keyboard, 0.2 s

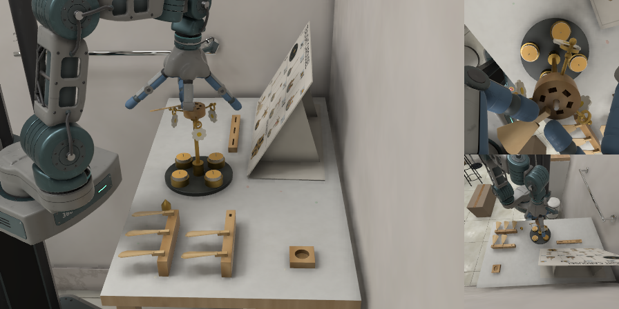R -131 614 1224, -12 99 -2, 16 0 -99, 15, tips 0 -17 127, 124 0 138, 0 17 127, -125 0 138. Base. Camera 803, -2 52 86, 100 3 0

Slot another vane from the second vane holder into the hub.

> r14 s3 i1 l3
